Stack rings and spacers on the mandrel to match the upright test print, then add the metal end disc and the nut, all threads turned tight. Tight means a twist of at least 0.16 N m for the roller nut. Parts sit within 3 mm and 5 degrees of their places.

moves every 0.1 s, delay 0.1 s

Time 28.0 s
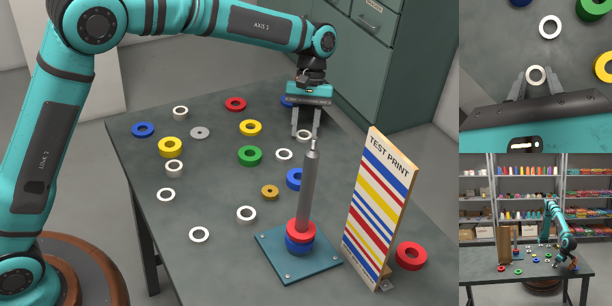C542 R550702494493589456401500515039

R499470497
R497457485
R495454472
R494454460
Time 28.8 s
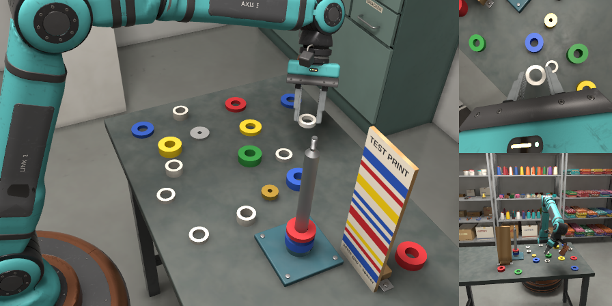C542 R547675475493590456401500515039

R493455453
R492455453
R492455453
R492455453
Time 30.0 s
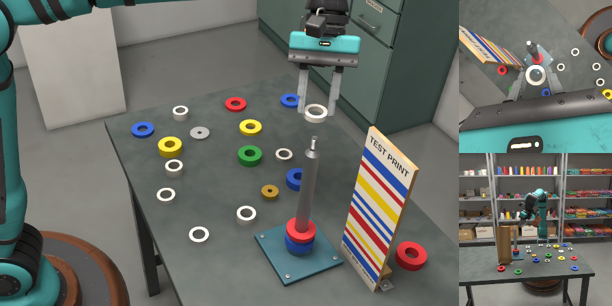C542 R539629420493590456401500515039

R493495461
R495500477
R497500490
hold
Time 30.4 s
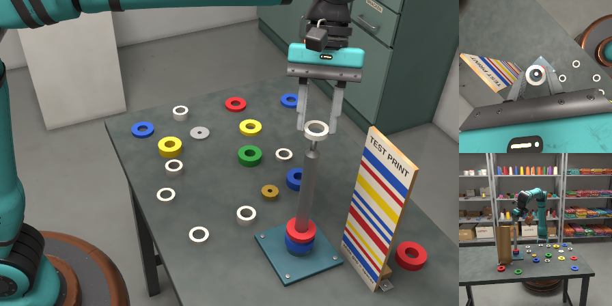C542 R537627406493590456401500515039

hold
hold
R498510501
R498521501
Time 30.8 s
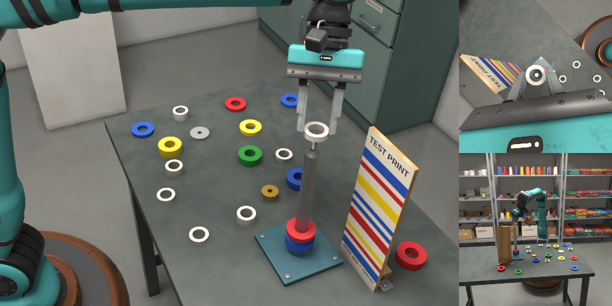C542 R537627406493589456401500515039

R499528501499500500500
R499528501498500500500
R499532501498500499500
R498537501498500497500
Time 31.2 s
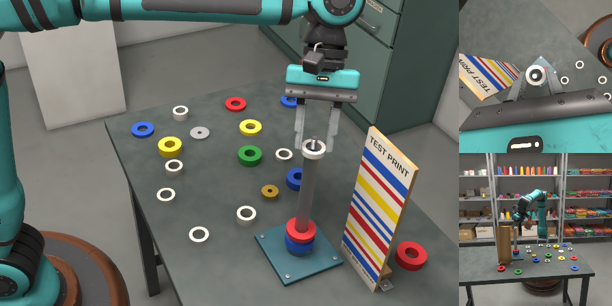C542 R537638406493589454401500516039

R498542500499500495500
R498546500499500494500
R499548500500500494500
R499548501500499496500
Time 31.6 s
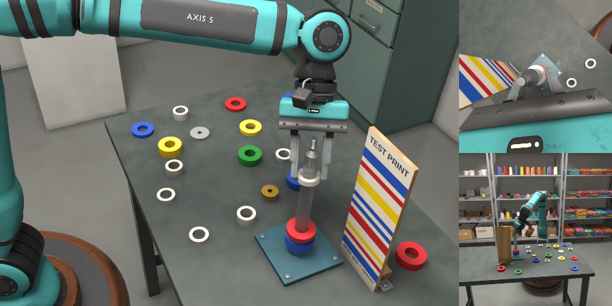C542 R537655406498588452401506516039

R499547501
R499547501
R499545500
R499540500
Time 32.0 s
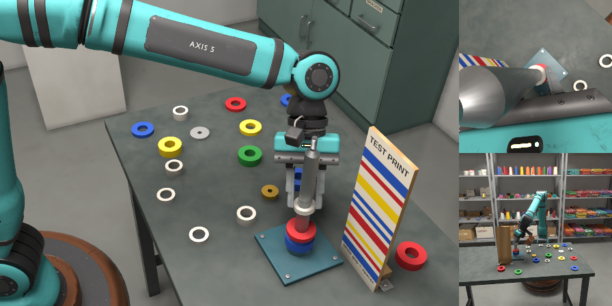C542 R537673406500588452402509515038

R499530500
R499520501500500500519
R498510501
hold
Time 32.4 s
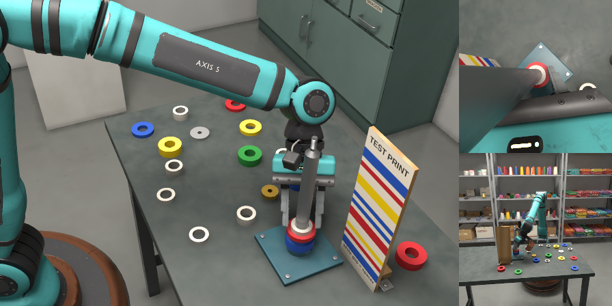C542 R537684406500588452401508515057

hold
hold
hold
R497497516500500499516
R495495534
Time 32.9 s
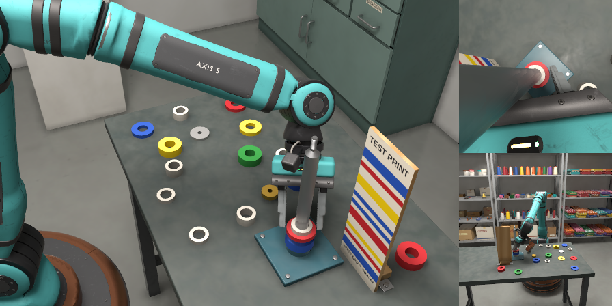C542 R537685407500588452401508515057

R492493551500500500500
R489495558
R487499561501500502500
R486502562
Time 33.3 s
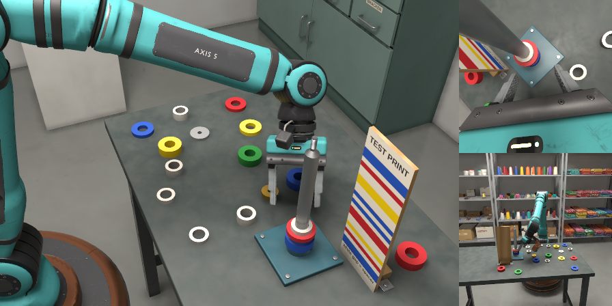C542 R535683422501588452402509515073

R486505562502500502500
R485506562501500502500
R485506561501500502500
R485507562501501502500
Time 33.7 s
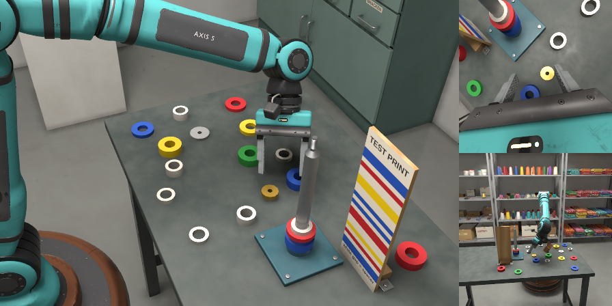C542 R530685445499588453401506515073

R485507561502501502500
R485508561502500502500
R485508561502500502500
R485509562501500502500
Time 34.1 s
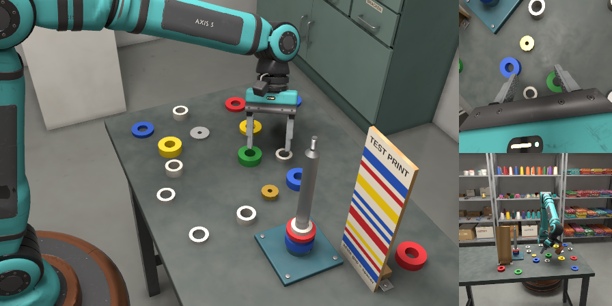C542 R525688468496589454401504515073

R486510561501500502500
R486512559501500502500
R487511553
R489509543501500501500
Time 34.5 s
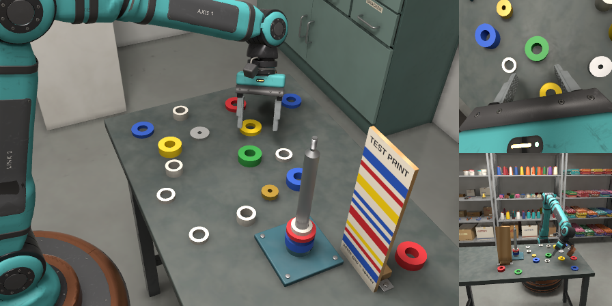C542 R520692491494589455401502515073

R493506526501500501500
hold
hold
hold
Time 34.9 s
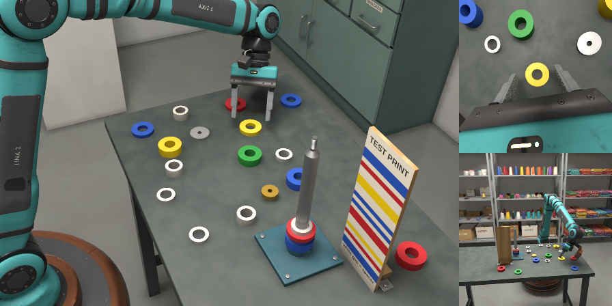C542 R517695502493589455401500515073

hold
R500499500
hold
hold
R500499499
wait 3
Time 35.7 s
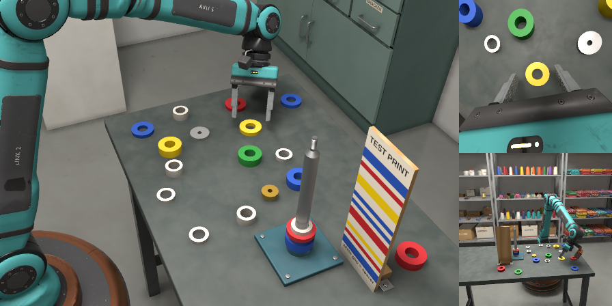C542 R517695502493589456401500515073

R499508500
R499518500
R499521500
R499515499
R499507499
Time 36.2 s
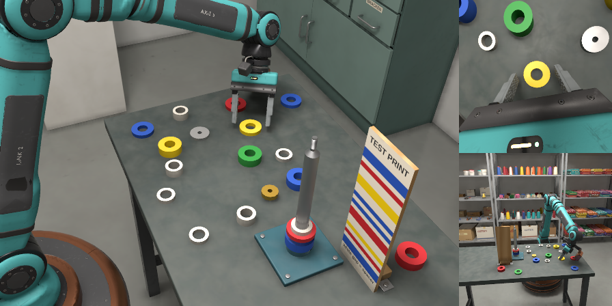C542 R517700503493589455401500515073

hold
hold
R500499500501500500472
hold
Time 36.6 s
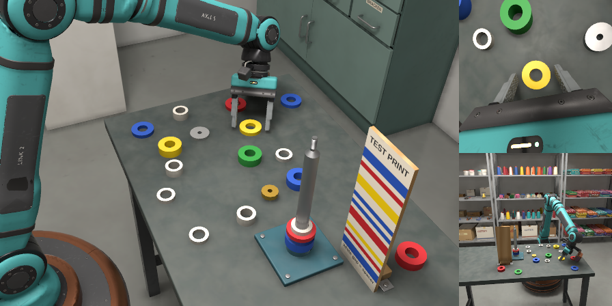C542 R517702502493589455401500515073

hold
R499499499
hold
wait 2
R500485499
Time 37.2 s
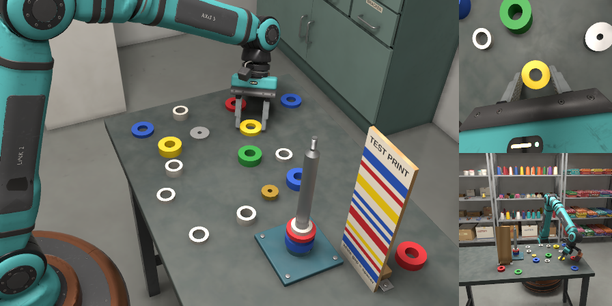C542 R517702502493590456401500515054

R500471497
R502460486
R504458473
R508458461
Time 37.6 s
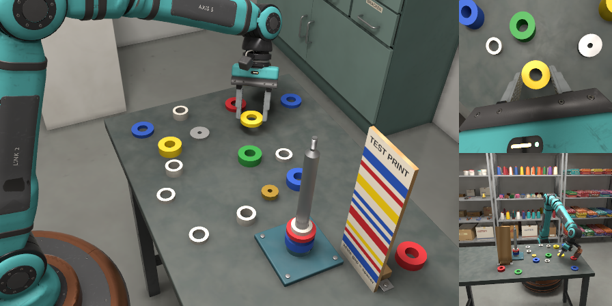C542 R518692500493590456401500515054

R509458455
R509459452
R509459452499500500500
R510459452
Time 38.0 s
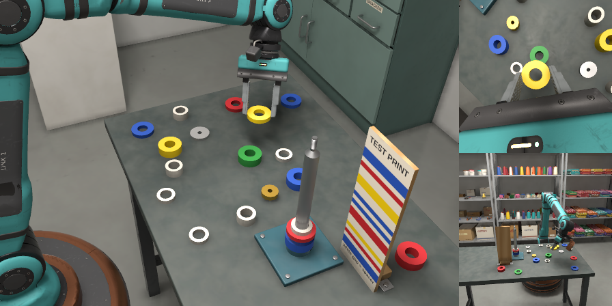C542 R521677483493590457401500515054

R510458452
R509458452
R509458452
R509458453
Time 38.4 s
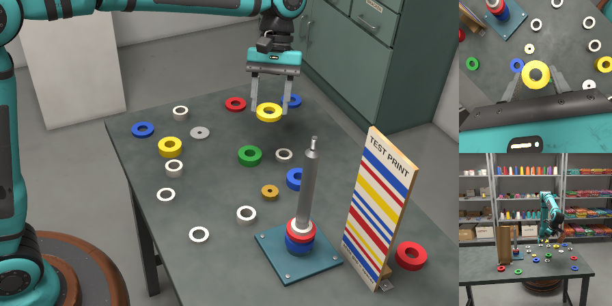C542 R525662466493590456401500515054

R509458453
R509458453
R509458452
R509460452
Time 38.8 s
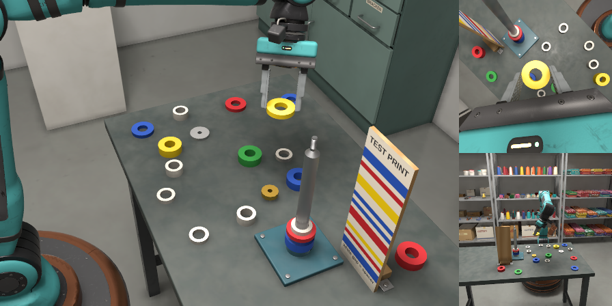C542 R529647448493590457401500515054

R509460451
R509462450
R510465448
R510472445
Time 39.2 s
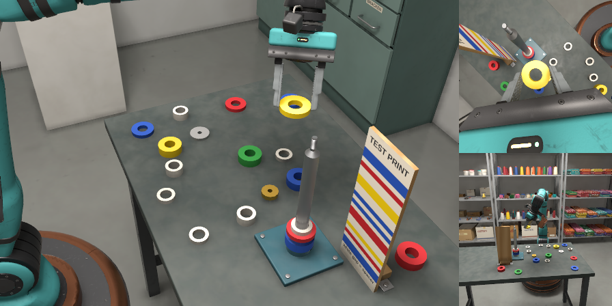C542 R533632429493590457401500515054

R510480445
R509491451
R507500462
R504503478
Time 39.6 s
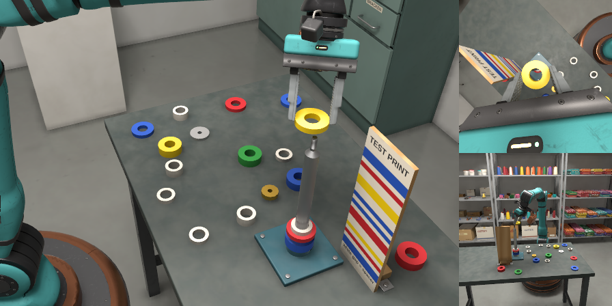C542 R537626410493590456401500515054

hold
hold
hold
hold
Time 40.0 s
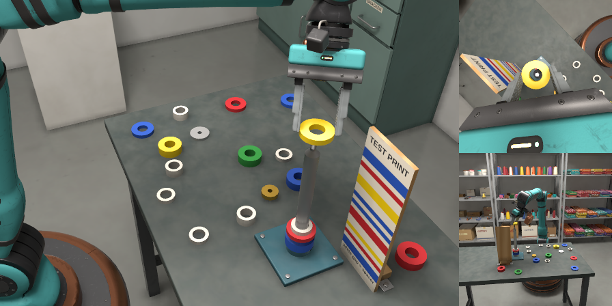C542 R538627406493589456401500515054

hold
hold
hold
R497498501
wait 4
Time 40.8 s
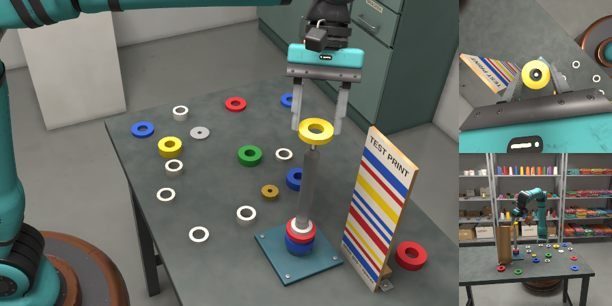C542 R537627406493590456401500515054

R498510500
R498521501
R498527501499500500500
R499527501498500500500
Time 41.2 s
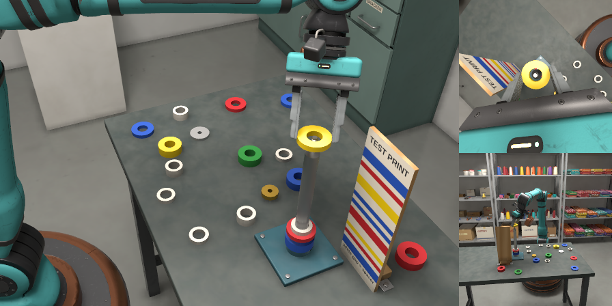C542 R537632407493589456401500515054

R499530500498500499500
R499535500498500497500
R499540501499500495500
R498543501499500494500
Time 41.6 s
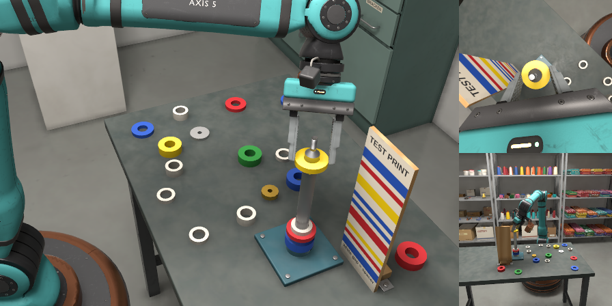C542 R537645406495588453401502515054

R498545501499500495500
R499546500500500496500
R498547501
R498546500
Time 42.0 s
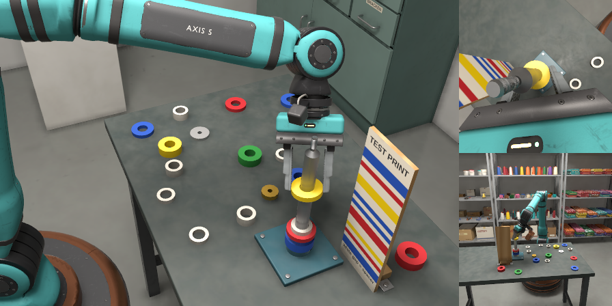C542 R537662406500588452402508516054

R499543501
R499538501
R498528501
R498519500500500499519
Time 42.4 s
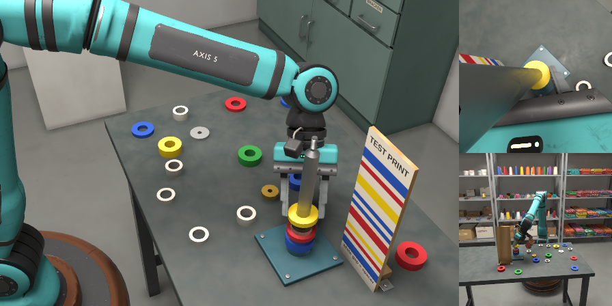C542 R537678407500588453402508516054

R498508500
hold
R499499501
hold
hold
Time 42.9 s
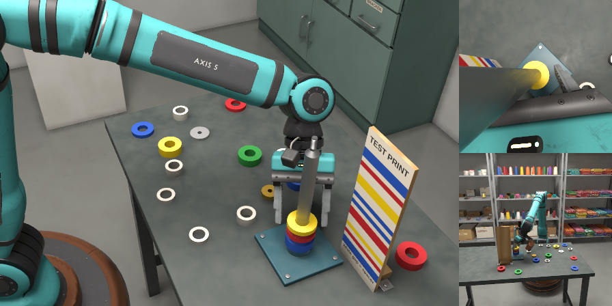C542 R537682407501588453402509516073

R499498500
hold
hold
R499498500
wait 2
R497496515
R494494532500500500484
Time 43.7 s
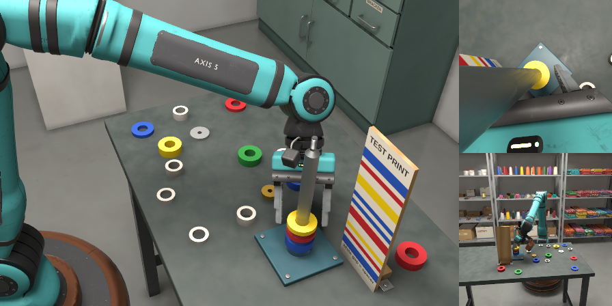C542 R537682407501588453402509516073

R488494548500499501500
R482496553
R475500553501500502500
R469502552
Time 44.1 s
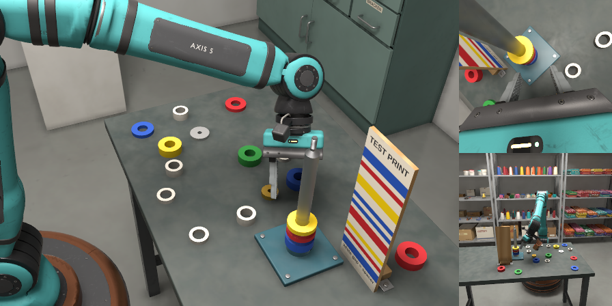C542 R533681424500588452401508515057

R466505551
R465505551501500502500
R465505551
R465505551501500502500
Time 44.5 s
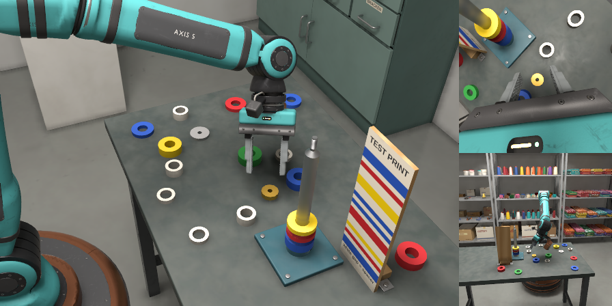C542 R521682443498588453401506515057

R465505551
R465505551502500502500
R465506551
R465506551
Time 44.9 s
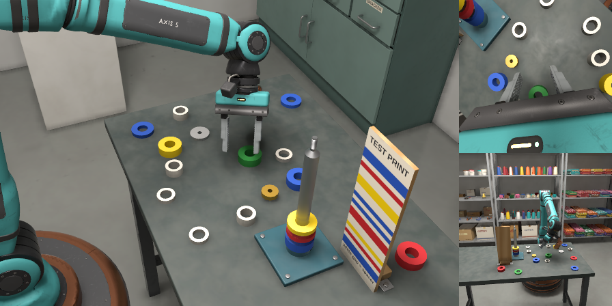C542 R508685462497589454401504515057

R465506550501501501500
R465506550501501502500
R465506550
R465506551501500502500
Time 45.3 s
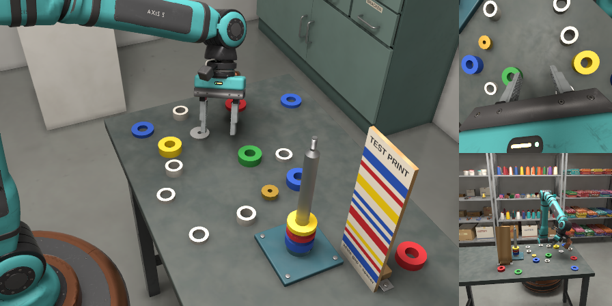C542 R496687480496589454401503515057

R465506551
R465506551502500502500
R466507550
R467507549
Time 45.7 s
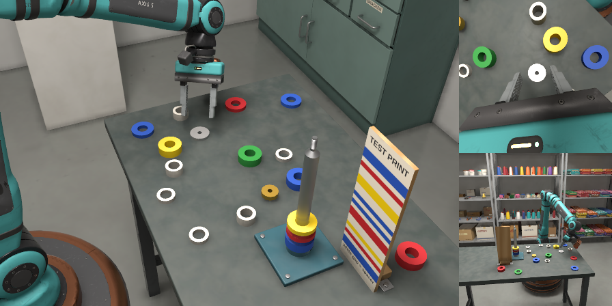C542 R483689500495589455401501515057

R471507544
R476505536
R485503521
R493501509
